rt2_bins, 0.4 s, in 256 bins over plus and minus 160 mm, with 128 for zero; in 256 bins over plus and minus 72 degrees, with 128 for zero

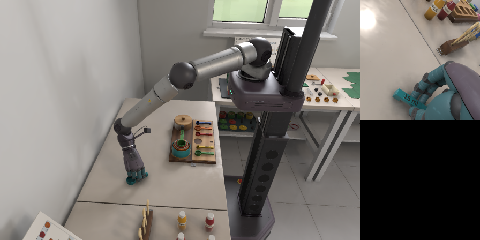R 546 270 18, 0 0 -100, -50 86 0, 8, tips 15 35 124, 24 58 125, 6 58 125, -10 40 65, -21 39 58. Base. Camera 348 966 845, 2 -81 -59, -100 -4 2

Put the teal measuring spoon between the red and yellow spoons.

0 114 117 160 128 128 124 255 128 130 128 128 126 128 128 127 128 128 128 126 129 128 126 128 128 128
